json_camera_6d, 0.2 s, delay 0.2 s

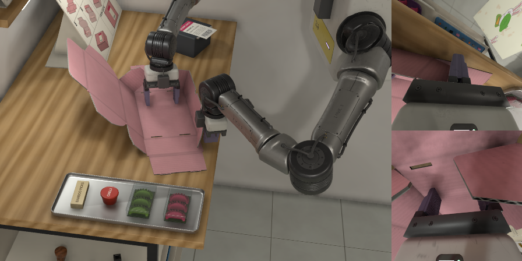R -103 -95 1945, -2 87 50, 98 -8 18, 76. L 42 19 1780, -8 70 71, 19 71 -68, 0. Base. Camera 1123, 5 -79 -60
{"right": {"position": [-0.103, -0.095, 1.945], "rotation": [-0.199, -0.491, 0.848, 0.980, -0.079, 0.185], "gripper": 0.076}, "left": {"position": [0.042, 0.019, 1.780], "rotation": [0.979, -0.081, 0.187, 0.188, 0.710, -0.679], "gripper": 0.000}, "base": [0.000, 0.000, 0.000]}

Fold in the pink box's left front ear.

{"right": {"position": [-0.103, -0.089, 1.951], "rotation": [-0.200, -0.486, 0.851, 0.980, -0.082, 0.183], "gripper": 0.076}, "left": {"position": [-0.019, -0.007, 1.787], "rotation": [0.979, -0.079, 0.188, 0.188, 0.709, -0.679], "gripper": 0.000}, "base": [0.000, 0.000, 0.000]}
